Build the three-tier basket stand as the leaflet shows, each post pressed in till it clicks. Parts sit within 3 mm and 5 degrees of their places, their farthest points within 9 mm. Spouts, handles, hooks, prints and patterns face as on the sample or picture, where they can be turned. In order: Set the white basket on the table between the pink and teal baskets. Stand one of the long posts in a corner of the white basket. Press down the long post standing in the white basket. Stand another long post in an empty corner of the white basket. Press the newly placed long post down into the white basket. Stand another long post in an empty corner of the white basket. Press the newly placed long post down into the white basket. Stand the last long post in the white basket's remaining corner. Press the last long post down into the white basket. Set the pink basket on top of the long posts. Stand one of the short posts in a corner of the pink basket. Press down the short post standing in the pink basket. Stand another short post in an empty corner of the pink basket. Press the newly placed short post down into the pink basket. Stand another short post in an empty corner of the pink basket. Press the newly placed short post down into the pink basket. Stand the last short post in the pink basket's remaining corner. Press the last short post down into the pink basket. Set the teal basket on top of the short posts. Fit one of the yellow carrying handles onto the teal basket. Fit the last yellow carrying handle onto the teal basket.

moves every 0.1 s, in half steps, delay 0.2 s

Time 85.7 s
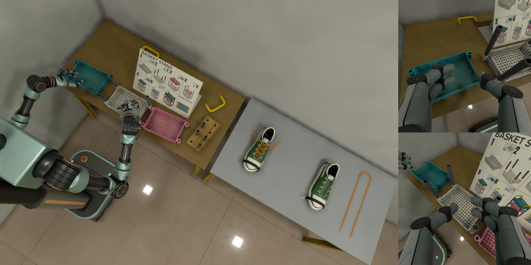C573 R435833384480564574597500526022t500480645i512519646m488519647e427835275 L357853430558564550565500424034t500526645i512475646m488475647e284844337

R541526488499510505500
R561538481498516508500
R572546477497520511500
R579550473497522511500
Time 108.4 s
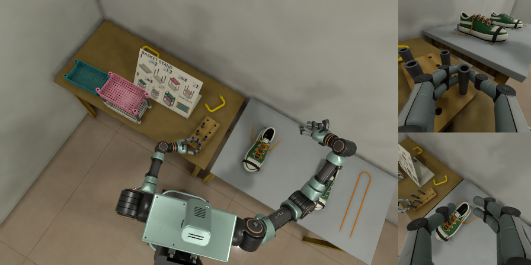C573 R659791346474574562595510529030t500476645i512523647m488523647e642793253 L535879341594531516517500402012t500514644i512485646m488484646e461844256

L467458525497490505500
L449458544497484505500
L434458558496480507500
L431454563498478507500
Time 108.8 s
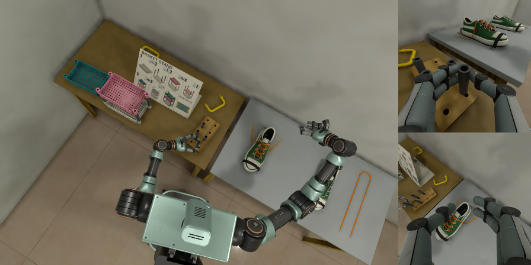C573 R659791346474574562595510529030t500476645i512523647m488523647e642793253 L531871345592534521522499403012t500514644i512485646m488484646e456844257

L433450560499478504500
L430446559499480502500
L430448557500484502500
L426448558500484502500
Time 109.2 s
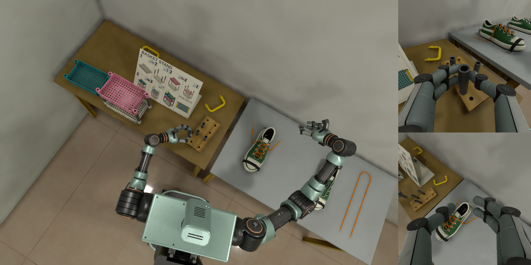C573 R659791346474574562595510529030t500476645i512523647m488523647e642793253 L516861359586538534538498407012t500514644i512485646m488484646e443842263

L427450555500486500500
L427452555502486500500
L425452556502488500500
L425454554502488500500
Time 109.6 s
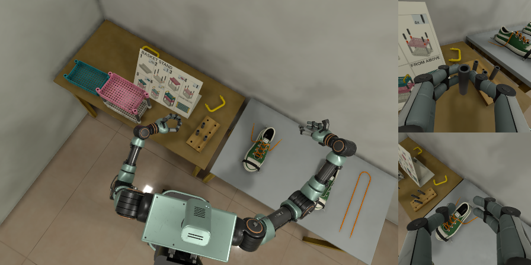C573 R659790346474574562595510529030t500476645i512523647m488523647e642793253 L500850372581539543548499412012t500514644i512485646m488484646e429836272

L423454556502488500500
L425458554501490498500
L423456554501490498500
L421456555502490500500
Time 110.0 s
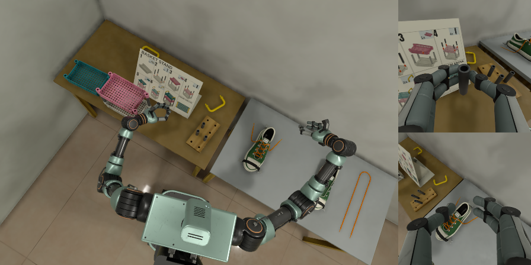C573 R658790346474574562595510529030t500476645i512523647m488523647e642793253 L483840385577539551555499417012t500514644i512485646m488484646e417827280

L423458554502490500500
L424460552502490500500
L432464548504492499500
L447472536502494500500
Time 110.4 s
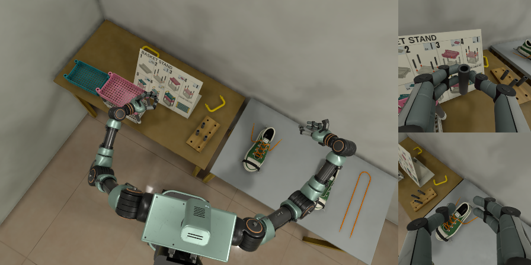C573 R658790346474574562595510529030t500476645i512523647m488523647e642793253 L466831398574537556561499421012t500514644i512485646m488484646e411818287

L465480523502496500500
L482488511
L494494501500498500500
hold
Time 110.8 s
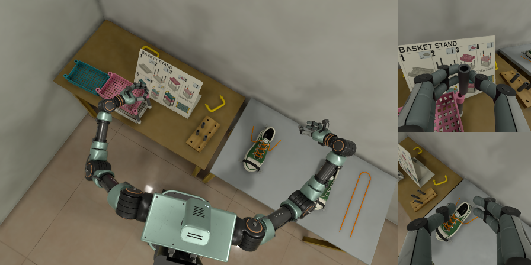C573 R658790346474574562595510529030t500476645i512523647m488523647e642793253 L456826406572536560564500423012t500514644i512485646m488484646e410815291

hold
hold
hold
hold
L501498496t500474486m500525488
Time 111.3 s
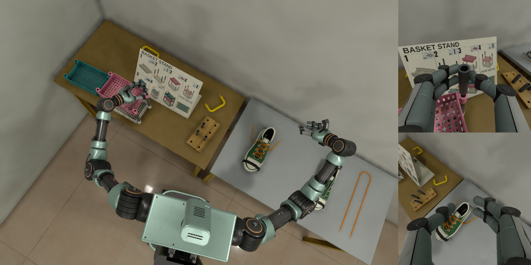C573 R658790346474574562595510528030t500476645i512523647m488523647e642793253 L456826406571536560564500423012t500514644i512485646m488484646e410815291

hold
L500498498
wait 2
L502506500502500501500
L504512501
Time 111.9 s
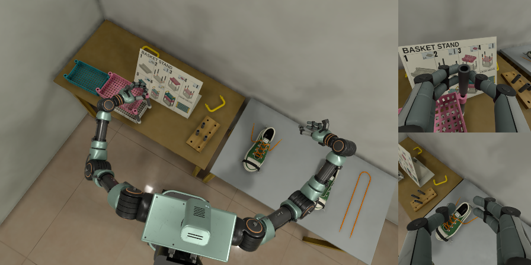C573 R658790346474574562595510529030t500476645i512523647m488523647e642793253 L456826405571536560564500423012t500514644i512485646m488484646e410815291

L504512499502500501500
L500510498
L500510498
L500510498
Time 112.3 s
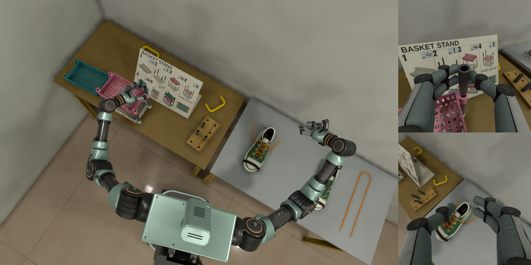C573 R658790346474574562595510529030t500476645i512523647m488523647e642793253 L456829406571536560564502423012t500514644i512485646m488484646e411816291

L500514498
L500518498
L499520496
L497520497
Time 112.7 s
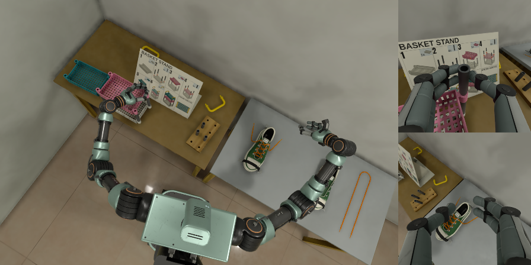C573 R658790346474574562595510529030t500476645i512523647m488523647e642793253 L457832406571536560564502423012t500514644i512485646m488484646e412817291

L497516497
hold
L498516499
hold
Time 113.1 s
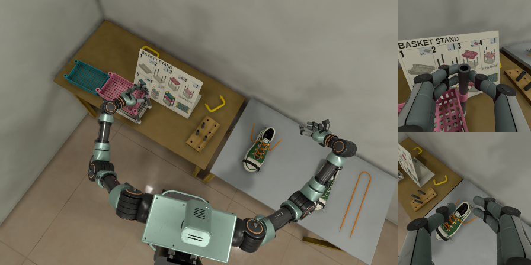C573 R659790345474574562595510528030t500476645i512523647m488523647e642793253 L457833406571535561564503423012t500514644i512485646m488484646e413818291

L498514499
L498504499
L500498498t500480491i500518493m500520492
L500498498t500493498i500506498m500507498
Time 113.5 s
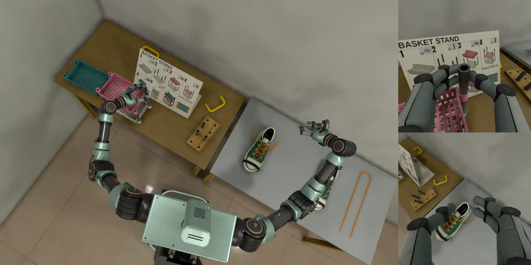C573 R659790346474574562595510529030t500476645i512523647m488523647e642793253 L456833406571535561564503423012t500514644i512485646m488484646e413818291

Lt500501500i500499500m500499500
L499498496t500502500i500498500m500498500
Lt500503500i500497500m500497500
hold
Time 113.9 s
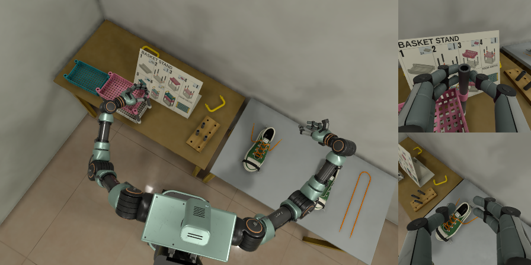C573 R658790346474574562595510529030t500476645i512523647m488523647e642793253 L456833406571536561564502423017t500517645i512483646m488482646e412817291

hold
Lt500502500i500498500
L500494498t500502500m500499500
L500476498t500503500
L500456498i500499500m500499500
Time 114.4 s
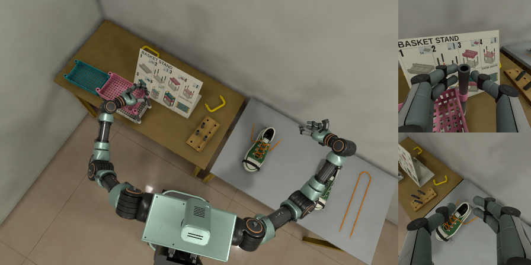C573 R658790346474574562595510529030t500476645i512523647m488523647e642793253 L457833406571536560564502423022t500520645i512480646m488480647e412817291

L501446496
L506446490
L512466483
L519488477
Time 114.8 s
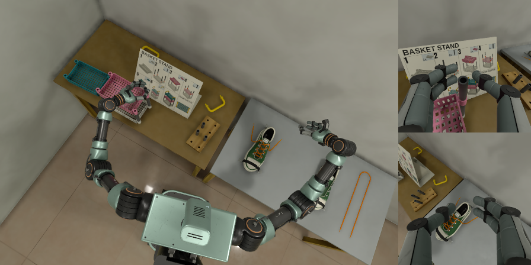C573 R658790346474574562595510529030t500476645i512523647m488523647e642793253 L457823405571536561564502423025t500522645i512480646m488479647e409814291

L513504484
L504512493
L500518498
L500520498
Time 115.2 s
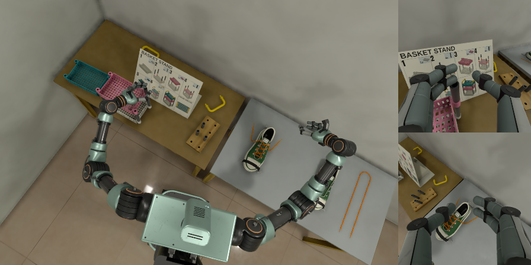C573 R658790346474574562595510529030t500476645i512523647m488523647e642793253 L460823402571536561564502423025t500522645i512480646m488479647e408815289

L499520496
L499526494
L497536497m500499501
L498542499
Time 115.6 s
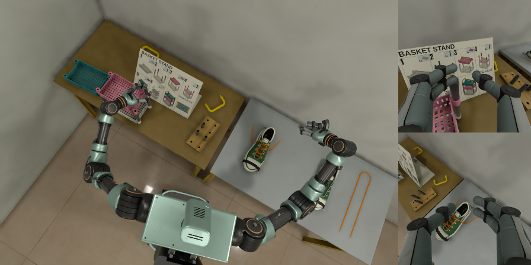C573 R659790345474574562595510529030t500476645i512523647m488523647e642793253 L460825402571535561564504424025t500522645i512480646m488480646e409816288

L496542501
L494542501
hold
hold
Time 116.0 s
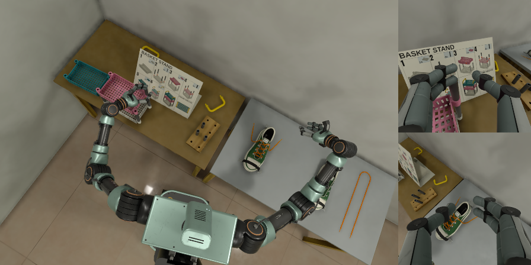C573 R659790345474574562595510529030t500476645i512523647m488523647e642793253 L460825402571534562564506424026t500522645i512480646m488479646e409816288

L494546501m500500502
L494550501
L494552501
hold
hold
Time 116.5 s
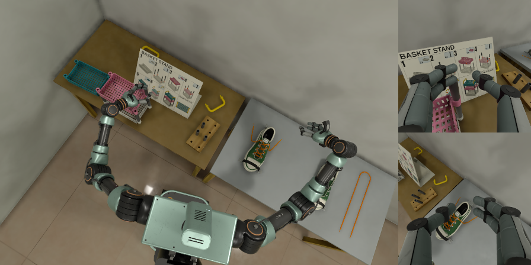C573 R659790344474574562595510529030t500476645i512523647m488523647e642793253 L460825402571533562564507424026t500522645i512480646m488478646e409817288

L493528504
L495506505t500504500i500495500m500496502
L503482503
L515464492493502496500m500494502
L540474471499506494500m500495501
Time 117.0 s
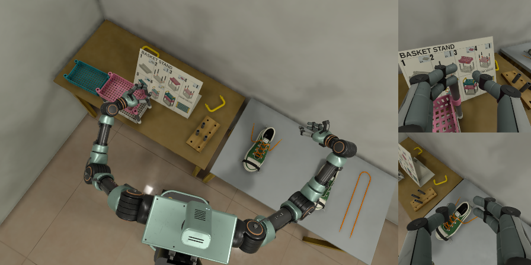C573 R659791346474574562595510528030t500476645i512523647m488523647e642794253 L460825402570536561564505423028t500524645i512477646m488479647e408816289

L564502451501510496500m500499499
L575530446501512496500
L576548450499510496500m500501499
L573560453500510498500
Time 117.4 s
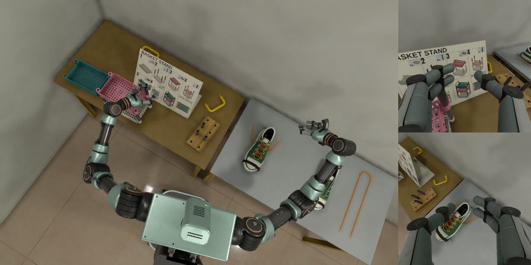C573 R658790346474574562595510529030t500476645i512523647m488523647e642793253 L470823396574535557560502420034t500526645i512475646m488474647e410819285

L569566454500510498500
L563566455501508498500
L564568453501508498500
L565566455500508500500
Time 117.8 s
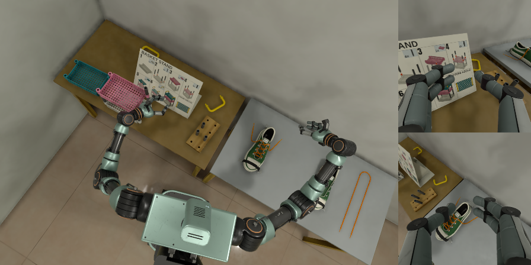C573 R658790346474574562595510529030t500476645i512523647m488523647e642793253 L488839384579533551554501416034t500526645i512475646m488475647e421830278

L565566455500508500500
L565566455500508498500
L567566454500508498500
L569562454500508498500
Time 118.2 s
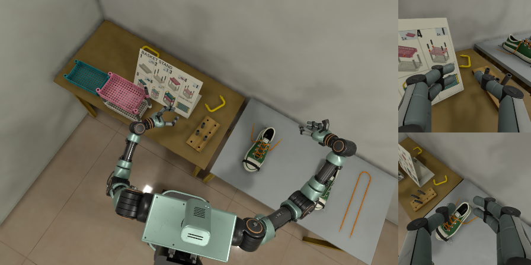C573 R659790346474574562595510528030t500476645i512523647m488523647e642793253 L501852376582532547550501413034t500526645i512475646m488475647e435839270

L566560452500506500500
L566554452502506500500
L563548455500506498500
L548534467500504498500
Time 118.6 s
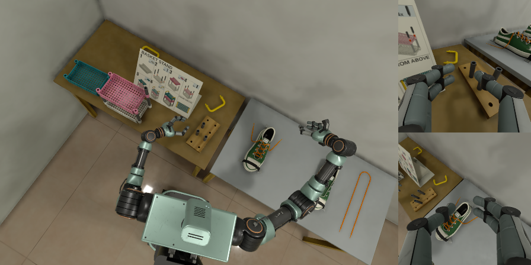C573 R659790346474574562595510528030t500476645i512523647m488523647e642793253 L517866365585531543545500411034t500526645i512475646m488475647e450843262

L532522478500504500500
L515512486
hold
hold
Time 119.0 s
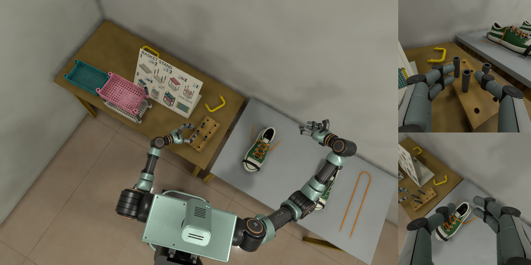C573 R659791346474574562595510528030t500476645i512523647m488523647e642793253 L527873359586531540542500409034t500526645i512475646m488475647e457844259

hold
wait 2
L496498501
hold
hold
